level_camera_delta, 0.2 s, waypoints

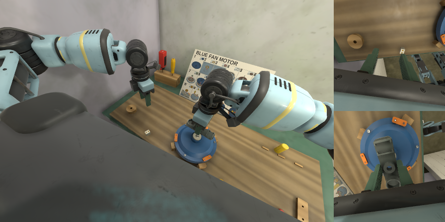R 133 409 252, 0 100 -1, -61 -1 -80, 33. L -99 388 391, -1 100 -1, 56 0 -83, 47. Base. Camera 577, 0 77 64, 100 0 0

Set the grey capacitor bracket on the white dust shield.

R500503500500500500496 L500500500 B500500500
